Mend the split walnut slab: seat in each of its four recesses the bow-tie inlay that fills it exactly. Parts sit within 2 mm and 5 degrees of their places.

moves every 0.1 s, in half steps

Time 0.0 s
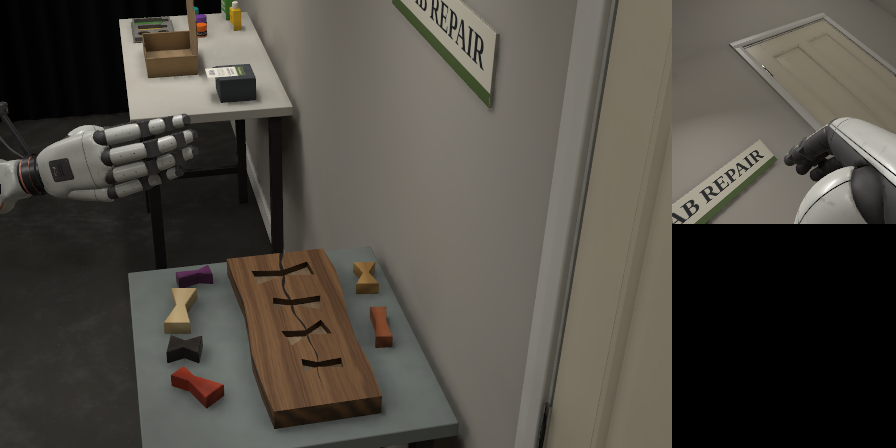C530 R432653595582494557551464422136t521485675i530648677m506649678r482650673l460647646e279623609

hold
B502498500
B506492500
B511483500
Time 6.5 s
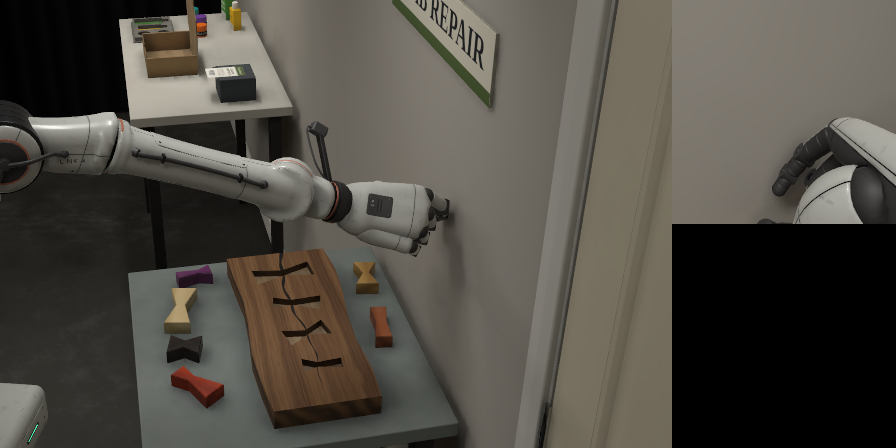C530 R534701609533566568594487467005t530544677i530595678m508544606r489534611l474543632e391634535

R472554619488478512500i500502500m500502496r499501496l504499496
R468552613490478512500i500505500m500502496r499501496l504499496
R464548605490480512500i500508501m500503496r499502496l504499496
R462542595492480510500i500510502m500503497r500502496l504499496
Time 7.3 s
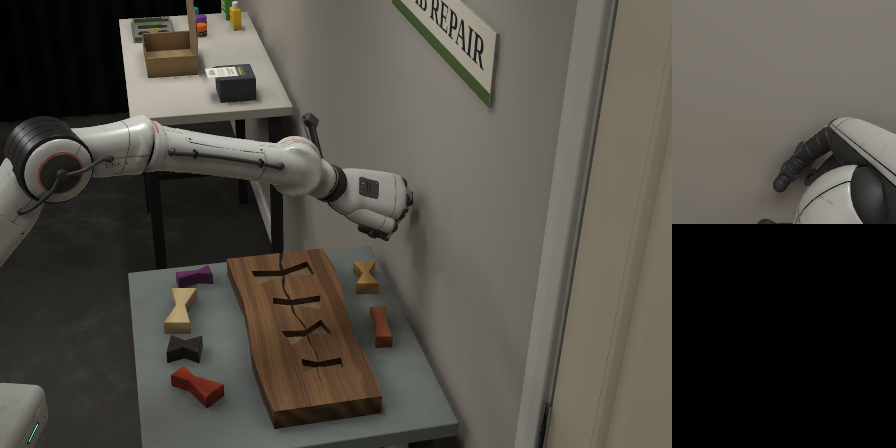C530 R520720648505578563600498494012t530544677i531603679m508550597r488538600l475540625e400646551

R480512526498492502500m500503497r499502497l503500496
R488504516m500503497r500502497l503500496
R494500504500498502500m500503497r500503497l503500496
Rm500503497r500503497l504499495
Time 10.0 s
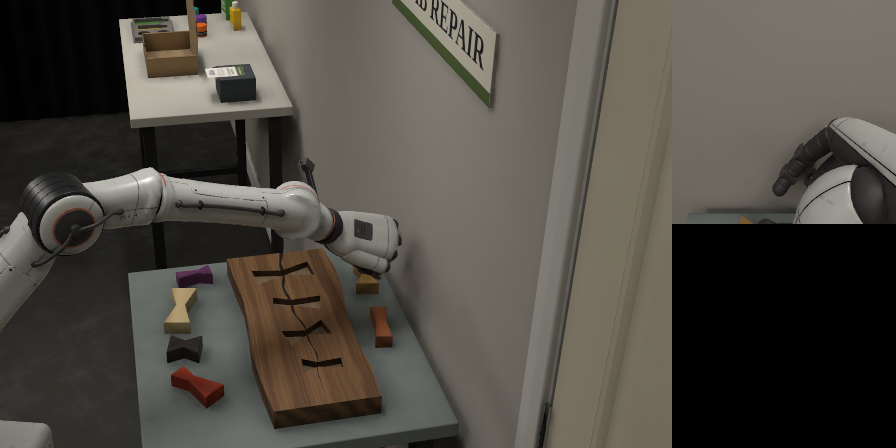C530 R516746653500579561600500499012t530544677i529597678m508557591r486554583l474541595e401670553

R498534498l502502496e500540500
R498528498l501502496e498538500
R498514498l501502496e498528500
hold
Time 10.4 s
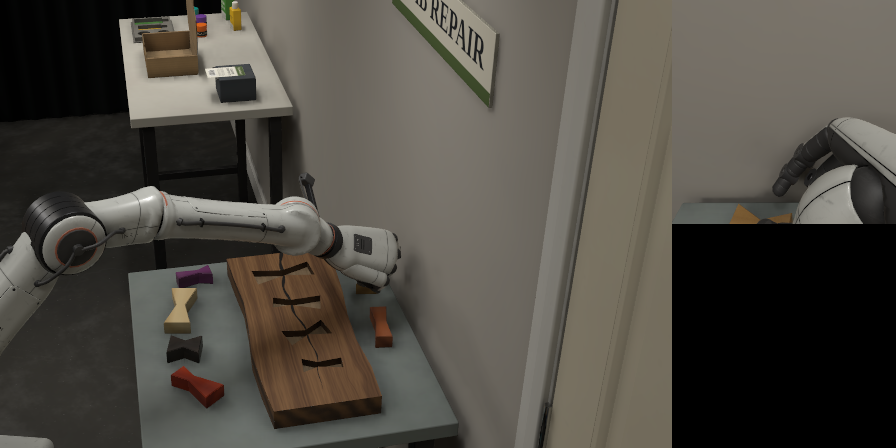C530 R516753653500579561600500499012t530544677i529597678m508557591r486554583l474543591e401678553

Rl501502497
Rl501502497
Rl501502497
Rl501502497
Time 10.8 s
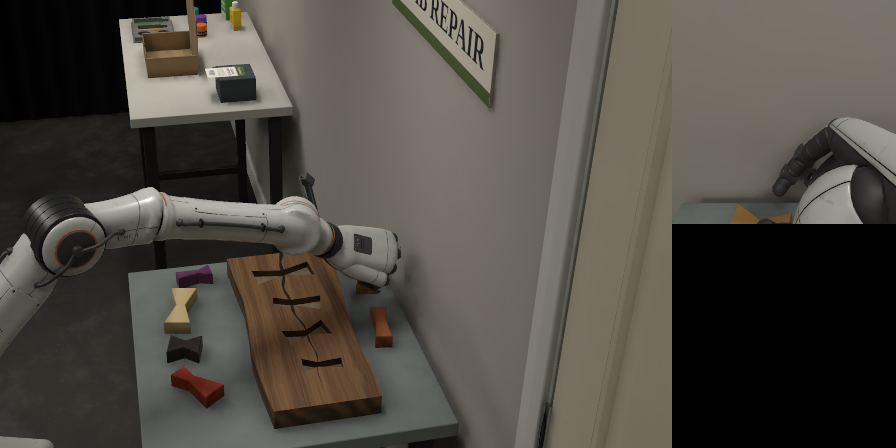C530 R516753653500579561600500499012t530544677i529597678m508557591r486554583l473545587e401678553

R494504504l501502497
R490516516l501502497
R488530524500502498500l500502497
R490538522l500502497
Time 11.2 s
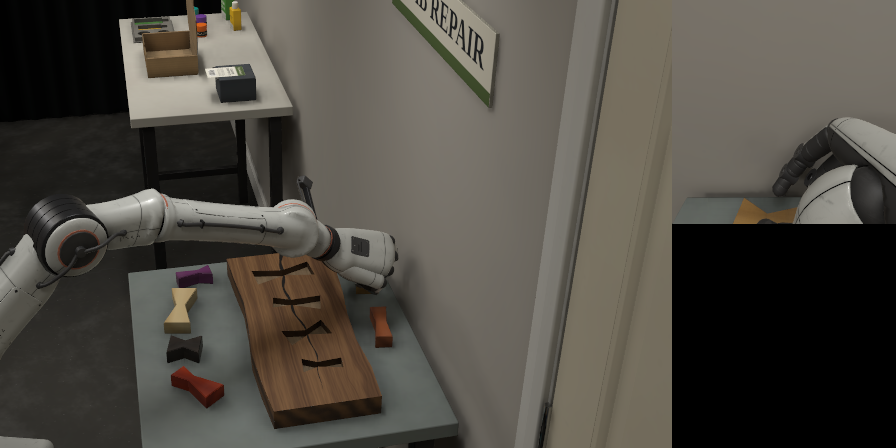C530 R515757656501579561600500499012t530544677i529597678m508557591r486554583l472547584e401679555

R492536516l500502497
R496530506l501503497
R498516502502500500500l500503497
hold
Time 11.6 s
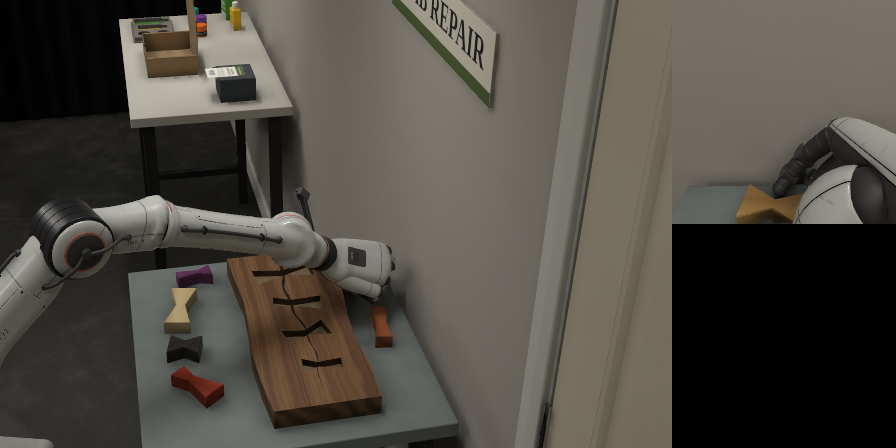C530 R514763659501579562600500498012t530544677i529597678m508557591r486554583l471551580e402682557

R498500498l500503498
Rl500502498
hold
Rt501518498i502493501
Ri501485496
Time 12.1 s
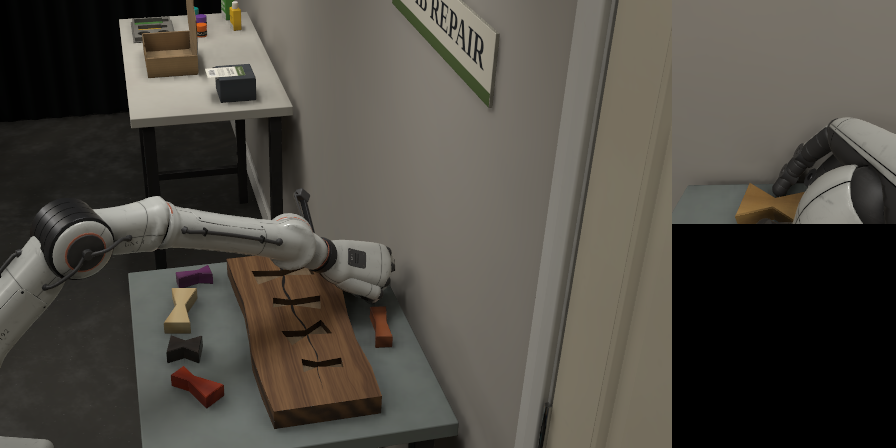C530 R514764659501579562600500498009t530546677i530596679m508557591r486554583l470553577e402682557

Rt501517498i501485496
Rt500508499i499485496
Rt500513496i499486495
Rt500519493i499486495
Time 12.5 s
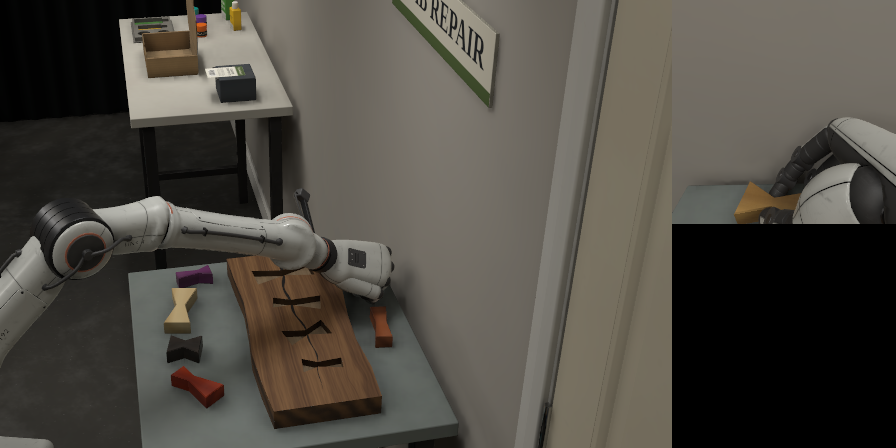C530 R514764659501579562600500498000t530556677i531587677m508557591r486554583l470553577e402682557

Rt499522492
Rt500524490
Rt503525489
Rt503525489
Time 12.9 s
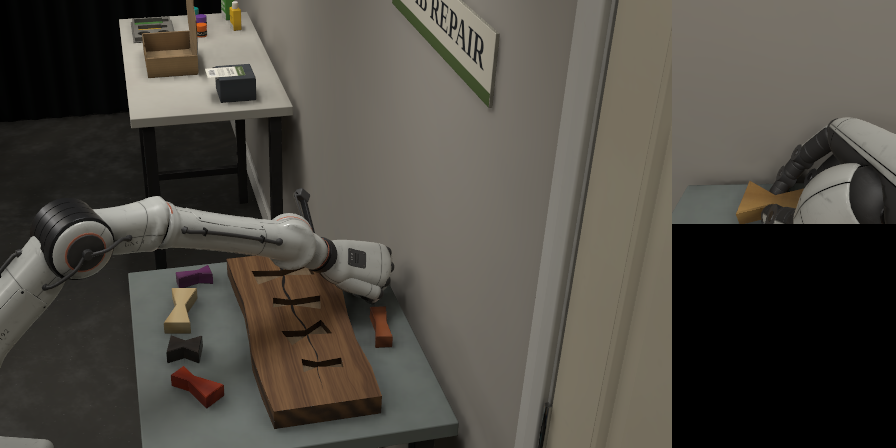C530 R514764659501579562600500498000t530561675i532591678m508557591r486554583l470553577e402682557

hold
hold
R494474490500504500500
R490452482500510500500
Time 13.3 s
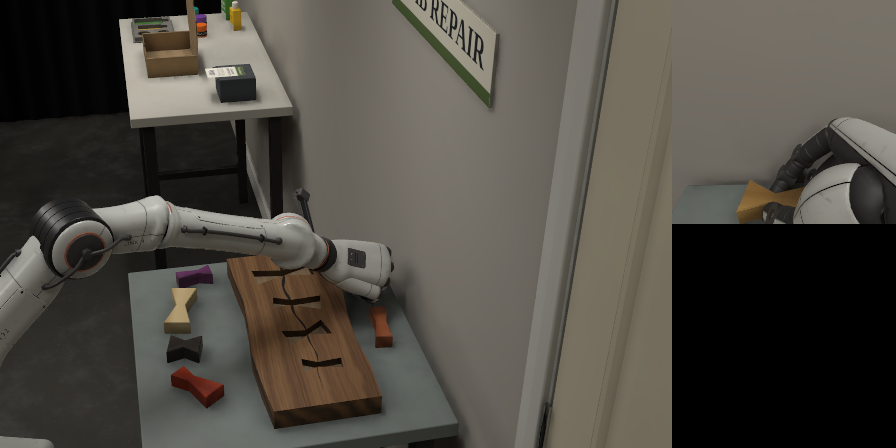C530 R514763658502579562600500497000t530562675i532592678m508557591r486554583l470553577e401681557

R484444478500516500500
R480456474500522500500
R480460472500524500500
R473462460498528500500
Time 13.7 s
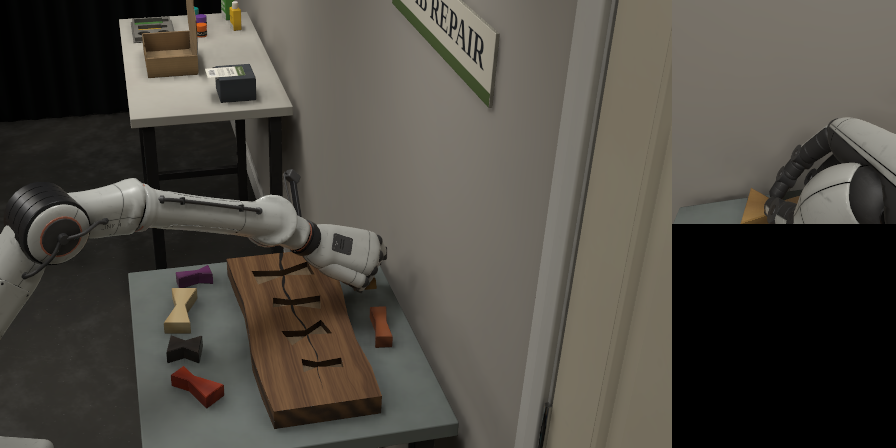C530 R511752653511578561598500482000t531571671i531586676m508557591r486554583l470553577e394673554

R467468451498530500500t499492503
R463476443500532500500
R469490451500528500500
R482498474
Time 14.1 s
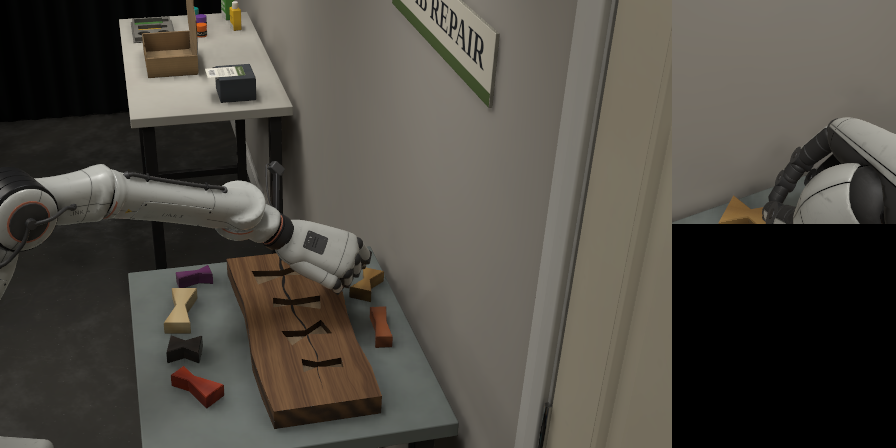C530 R505747641525578557592500460000t530563674i531580675m508557591r486554583l470553577e384665550

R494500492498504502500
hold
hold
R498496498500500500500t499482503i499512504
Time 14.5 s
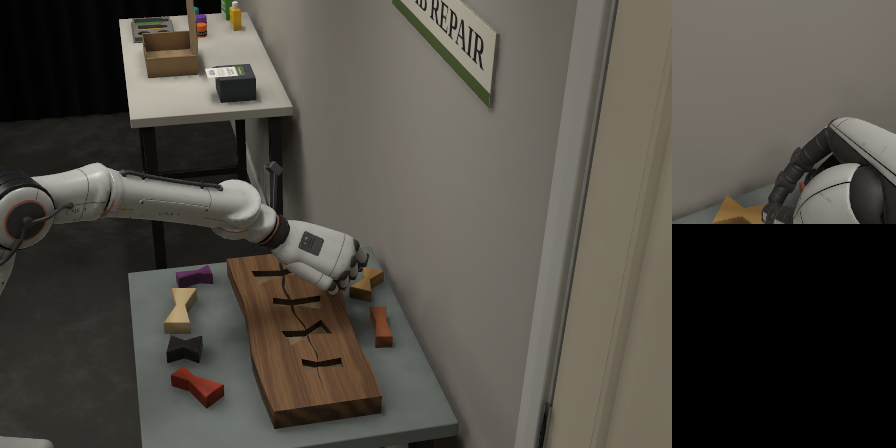C530 R504748640525579556591500459000t530562675i531580674m508557591r486554583l470553577e384665550

Rt499482502i499513503
hold
R498498498t500494500i500509501
hold
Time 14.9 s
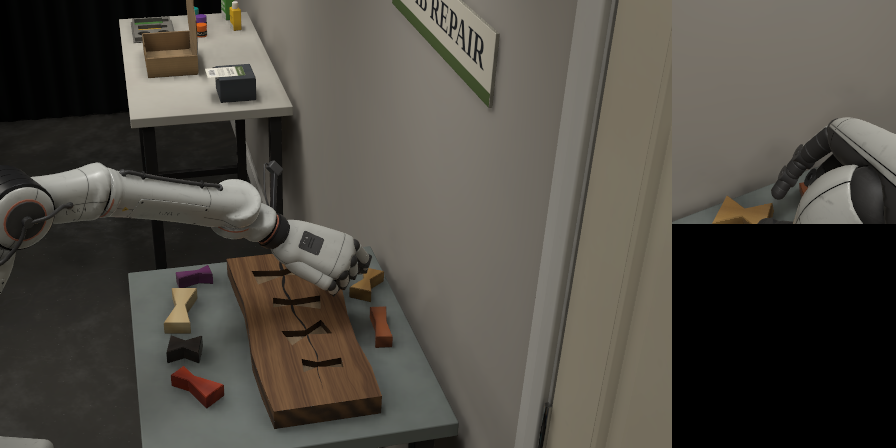C530 R504747640525579556591500458009t529544677i530593677m508557591r486554583l470553577e384665549

hold
hold
hold
hold
R510502512498500500500
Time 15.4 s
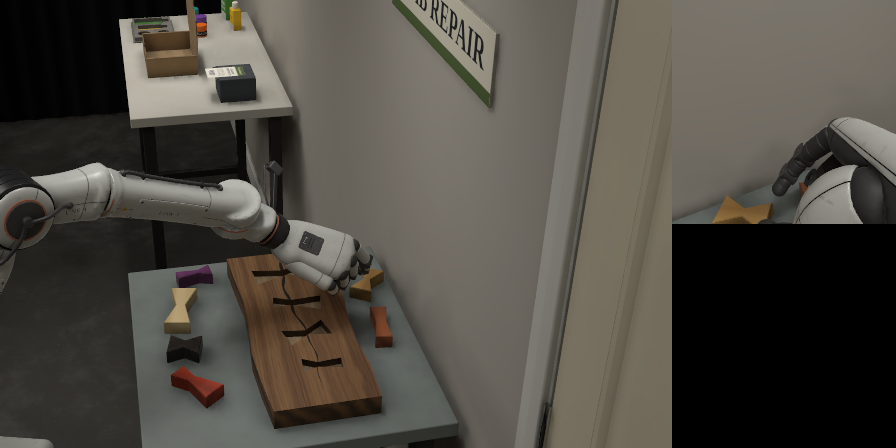C530 R504748641525579556591500458012t529543677i530597678m508557591r486554583l470553577e384665549

R522508528494500502500
R531514535484502506500
R529514535476502508500
R521516530480500508500
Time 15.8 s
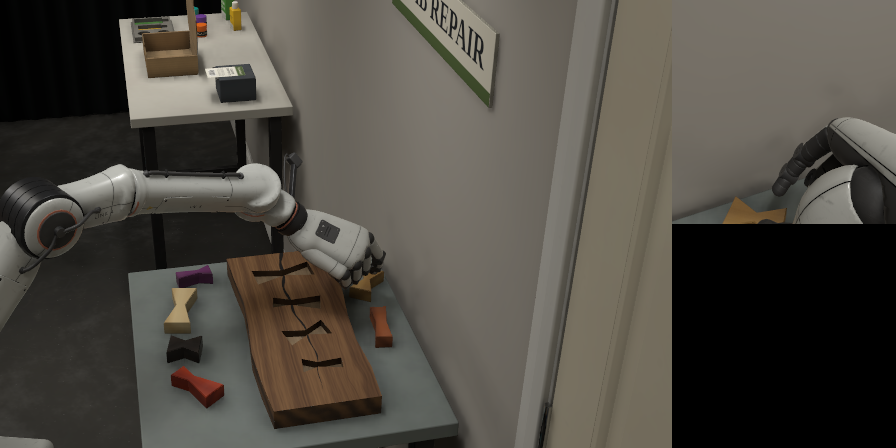C530 R511752648521587545591500458012t529543677i530597678m508557591r486554583l470553577e391674558

R514518520486500506500
R508508508
R500500502
hold
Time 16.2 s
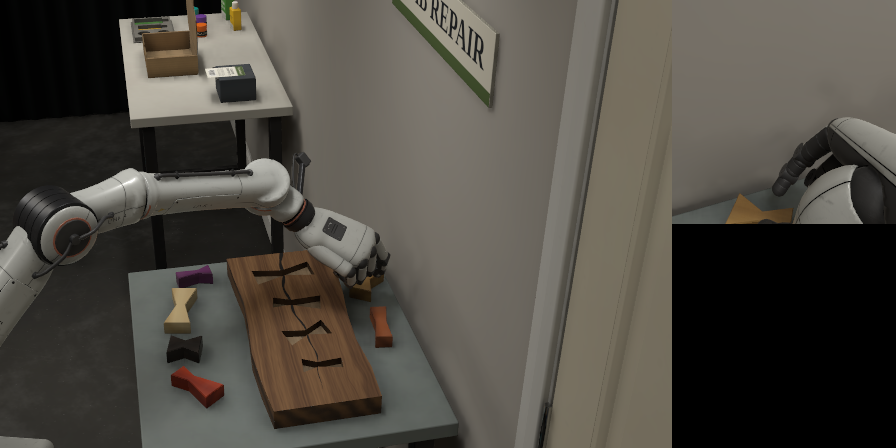C530 R512754650519589541591500458012t529543677i530597678m508557591r486554583l470553577e395679562

hold
R502510506
R504524514
R504534516
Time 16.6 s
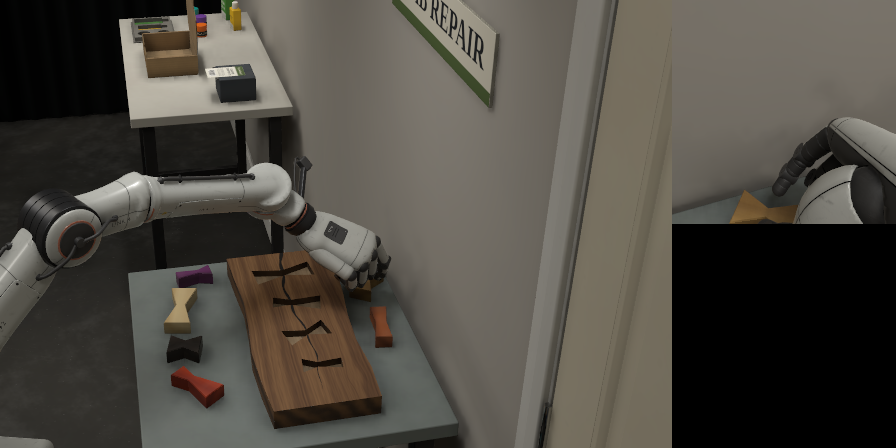C530 R513758652519589541591500458012t529543677i530597678m508557591r486554583l470553577e396681564

R502532510
R500526504
R500518502
hold
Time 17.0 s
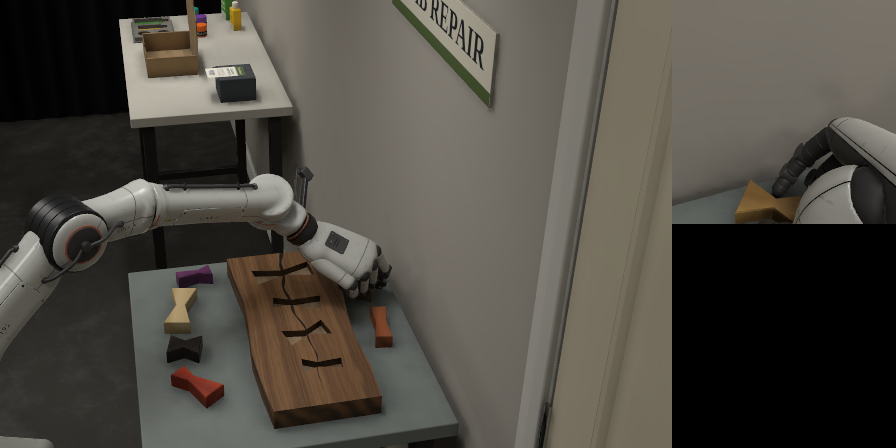C530 R513764654519589541591500458012t529543677i530597678m508557591r486554583l470553577e398685566

hold
R498496498
hold
hold
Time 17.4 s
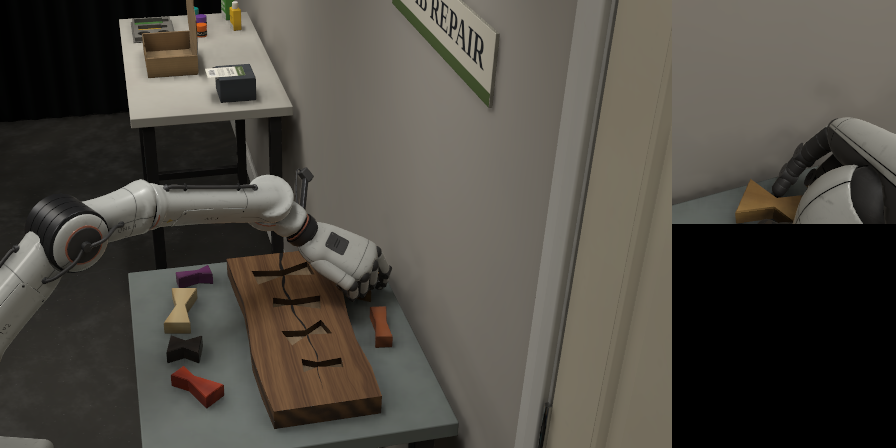C530 R514764654519589541591500458012t529543677i530597678m508557591r486554583l470553577e398685566

R498496498
Rt501518498i501493501
Ri501485496
Rt501517498
Rt501509498i499485496
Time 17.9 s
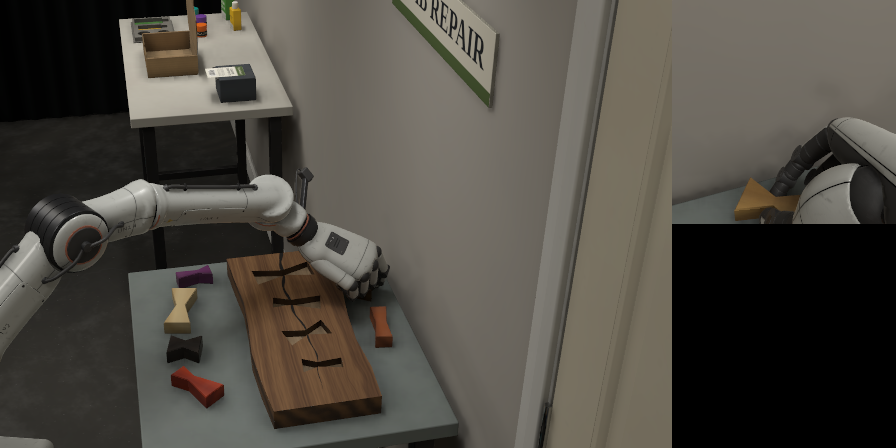C530 R513764654519589541591500458000t530556676i531589677m508557591r486554583l470553577e398685566

Rt501515496i499486495
Rt501520493
Rt501523492
Rt501523491
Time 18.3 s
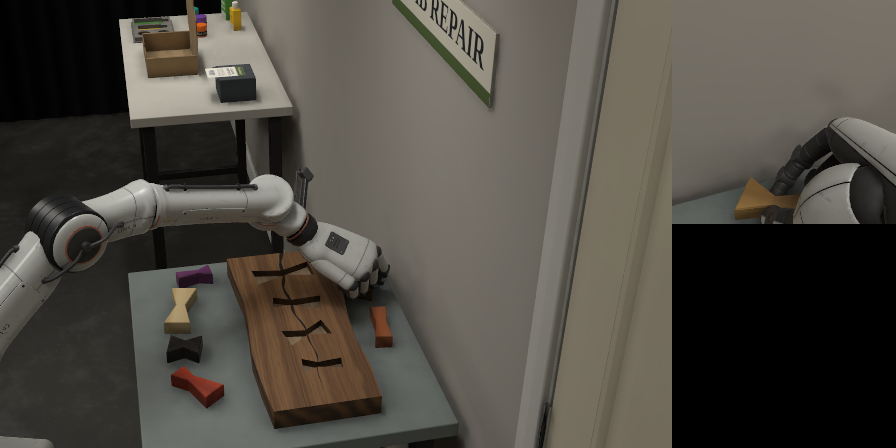C530 R513764654519589541591500458000t530559676i532589677m508557591r486554583l470553577e398685566

Rt503523490
hold
hold
R498470498500504500500
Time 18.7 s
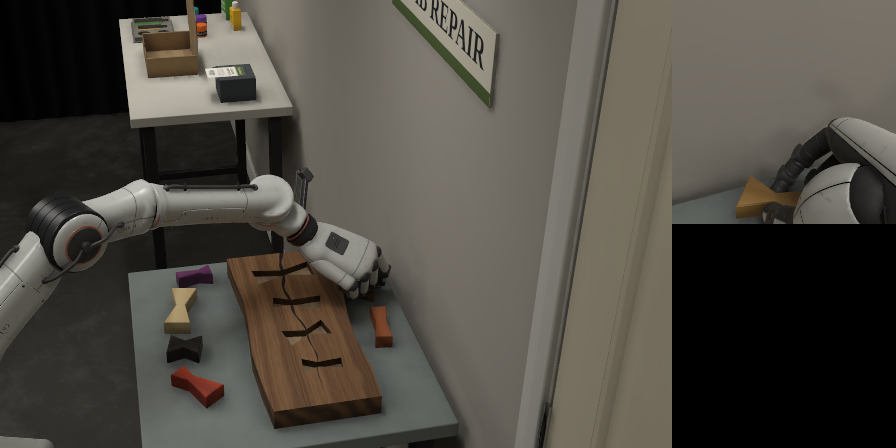C530 R513764654519589541591500458000t531562675i532592677m508557591r486554583l470553577e398685566

R496442496500510500500
R488418484500518500500
R477414468500526500500
R463430445500530500500
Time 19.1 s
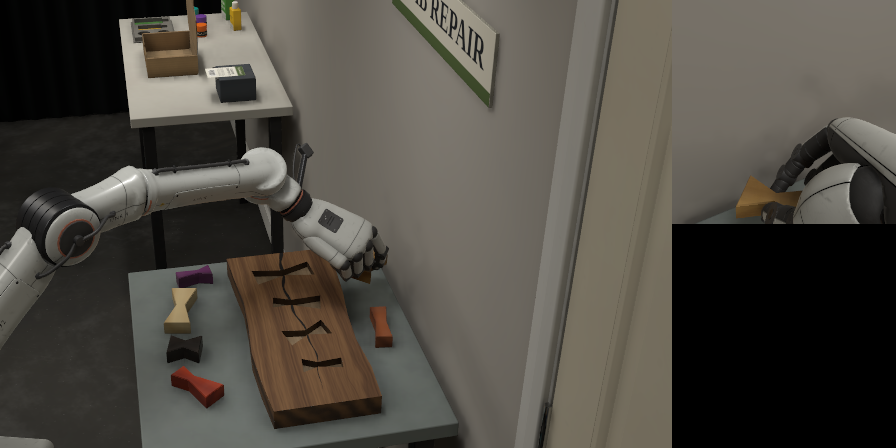C530 R512749650525589539585500447000t531562675i532592677m508557591r486554583l470553577e394681565

R451456423498532500500
R444482411498532500500
R442494407500532502500
R440500405500534502500
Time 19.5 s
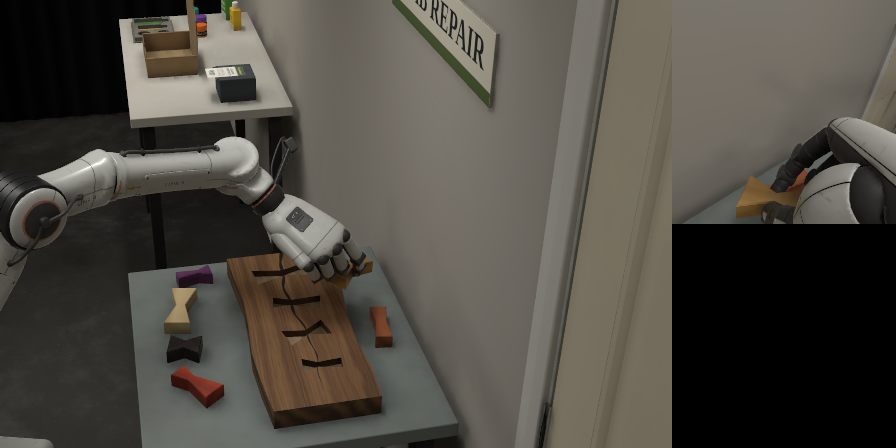C530 R503743634533588533572500430000t531562675i532592677m508557591r486554583l470553577e385669557

R442498405498534502500
R442500407496532502500
R444502411498532502500
R449506419498530502500
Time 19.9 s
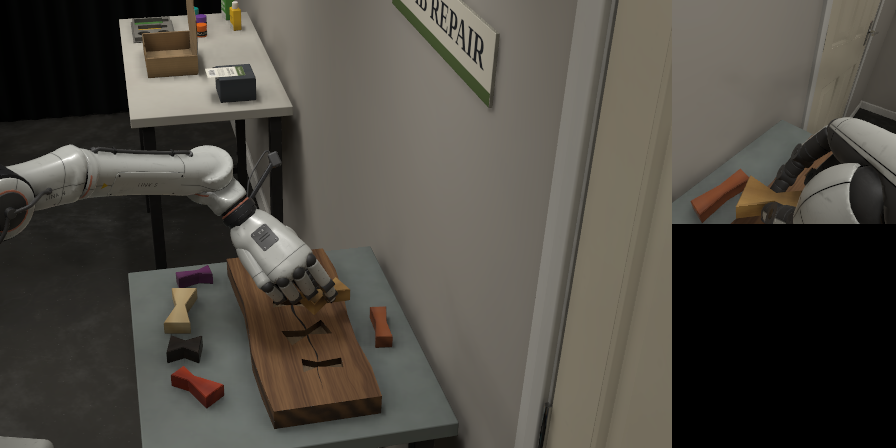C530 R491743614540588525553500415000t531562675i532592677m508557591r486554583l470553577e376661549

R455510427498526502500
R467514447498518502500
R477518462498512502500
R488512480
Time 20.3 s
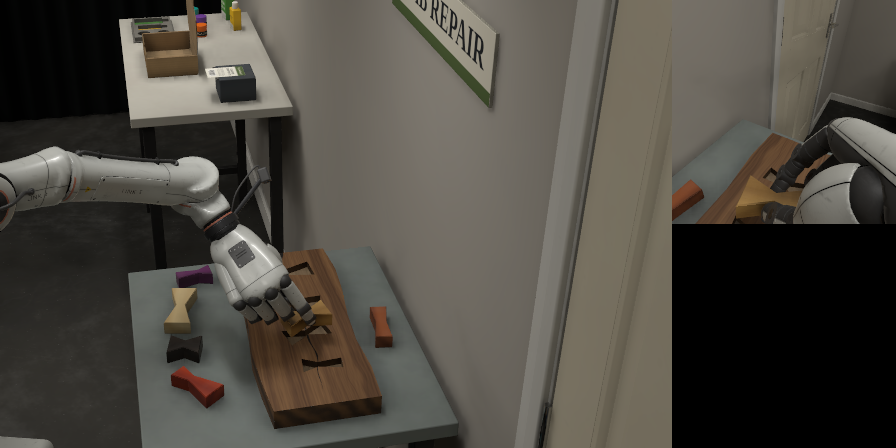C530 R483745600543588518538501408000t531562675i532592677m508557591r486554583l470553577e373658544

R494504492498504502500
R498500498498502502500
hold
hold
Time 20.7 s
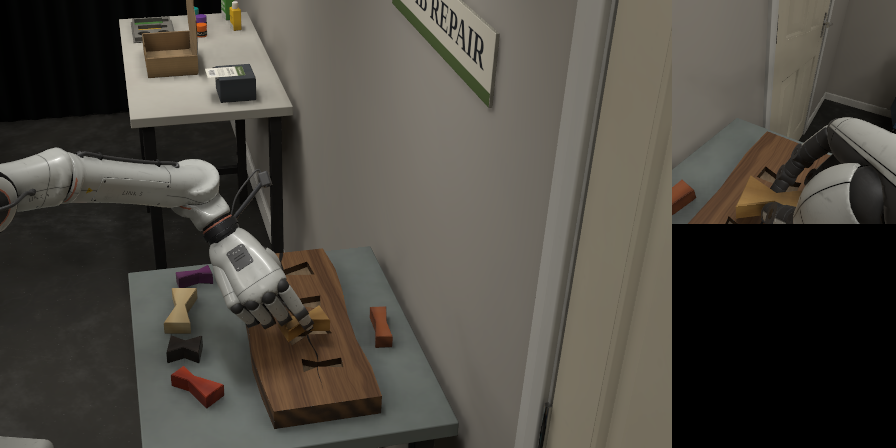C530 R482747598542589516536500407000t531562675i532592677m508557591r486554583l470553577e373658545

hold
R498504514500498498500
R499514532500494496500
R501520540500494494500
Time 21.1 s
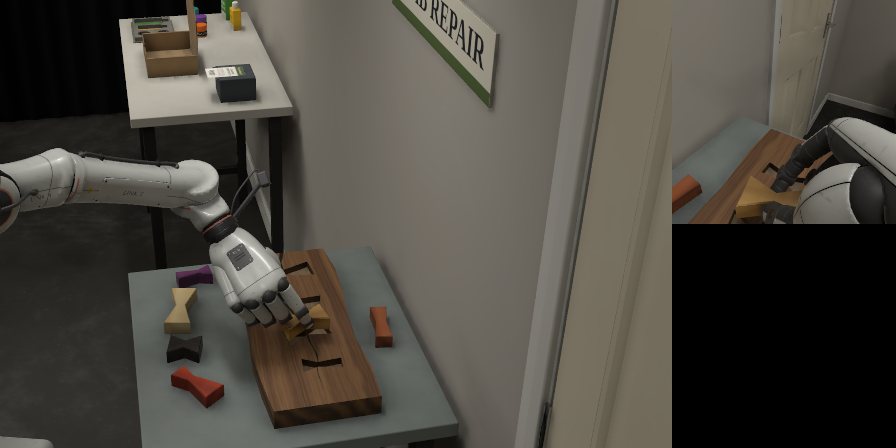C530 R482748602543589517538499407000t531562675i532592677m508557591r486554583l470553577e374659547

R503522534500496494500
R500520520
R498518504
R498512498
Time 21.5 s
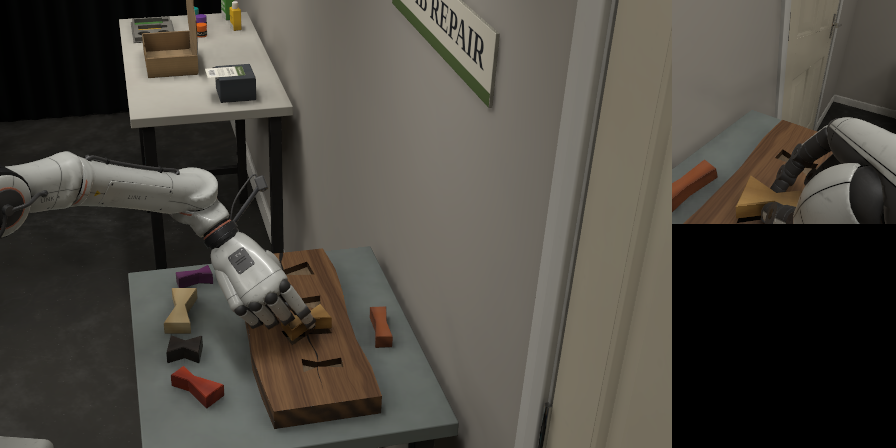C530 R483753607545588517539498408000t531562675i532592677m508557591r486554583l470553577e376661551

R498510498
R498508498
R498506498
R498504498
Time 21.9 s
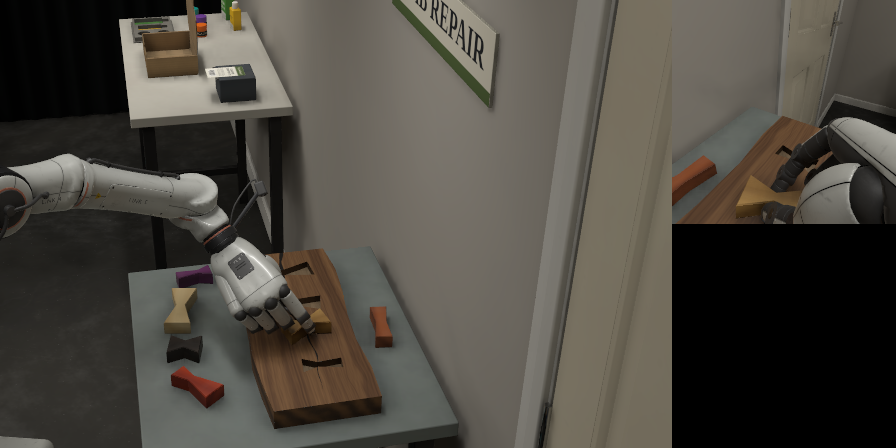C530 R483755607545587518539498408000t531562675i532592677m508557591r486554583l470553577e376662551

R498504498
hold
hold
hold
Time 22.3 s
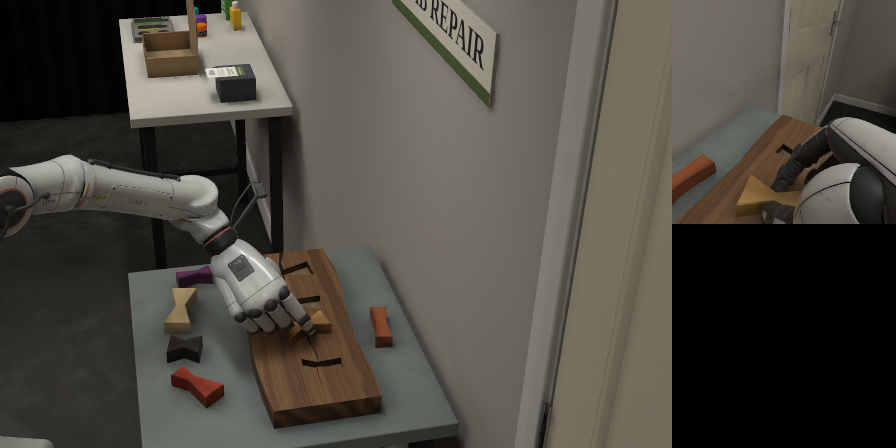C530 R483756607545587518539498408000t531562675i532592677m508557591r486554583l470553577e376662551

Rt506484501i500506500
Rt511486500i500508500
Rt514486500
Rt503482501
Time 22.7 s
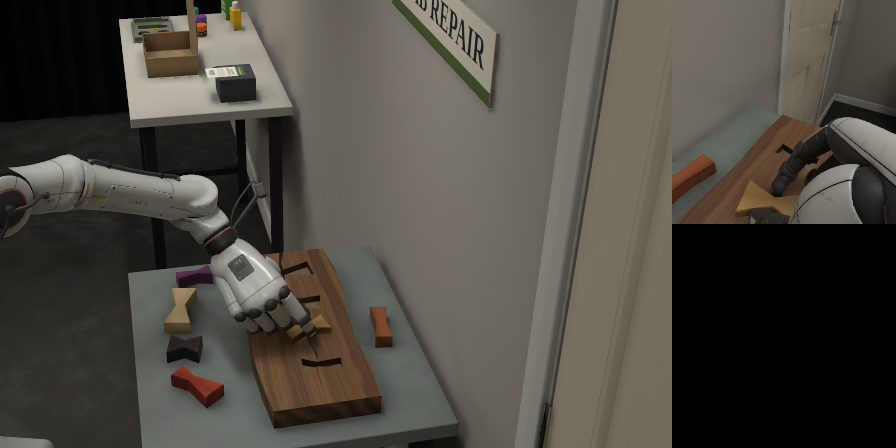C530 R482756607545587518539498408009t543548675i532600677m508557591r486554583l470553577e376662551

Rt492485502i499499501
Rt488490502i498497501
Rt491497501
Rt495501500i499498500
Rt495501500
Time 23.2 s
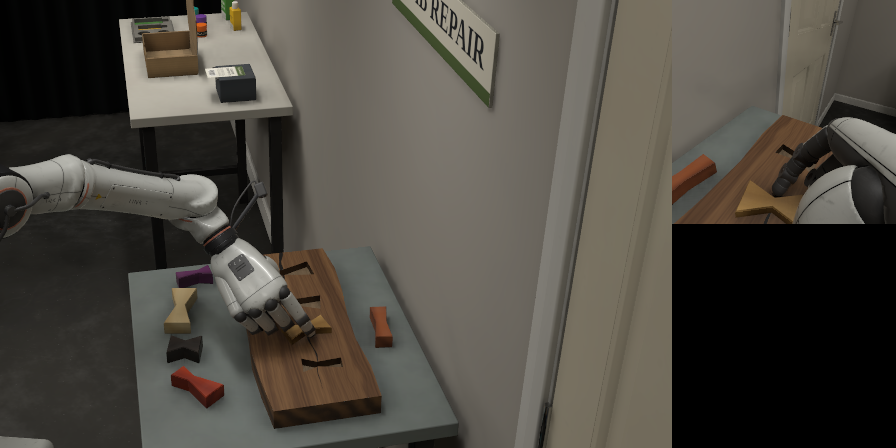C530 R483756607545587518539498408019t531536677i530597678m508557591r486554583l470553577e376662551

Rt494502500
Rt493502500
Rt493502500
R498500498t496500500
R496490500t499499500
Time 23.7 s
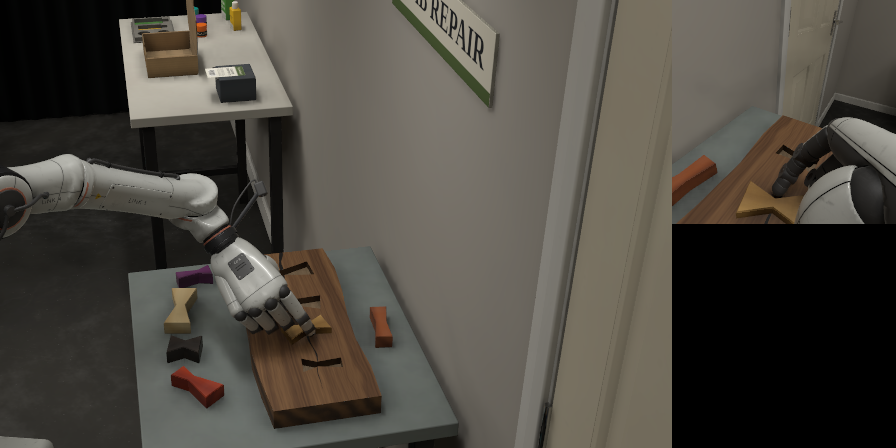C530 R483755607545587518539499408017t528538677i530597678m508557591r486554583l470553577e376662551

R494478502t502497500
R494474508t504498500
R494482512t503499500
R492494514
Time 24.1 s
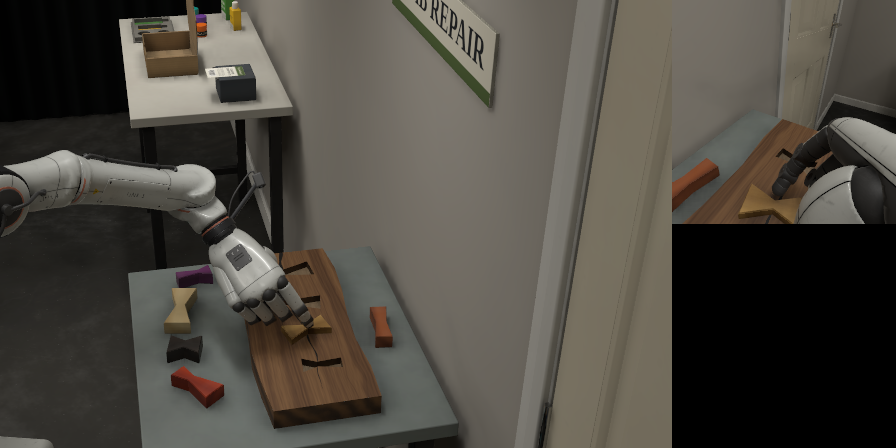C530 R481751609545588518539498408020t530536677i530597678m508557591r486554583l470553577e375661551

R494502512t500501500
R496510506
R498512500
R498506498
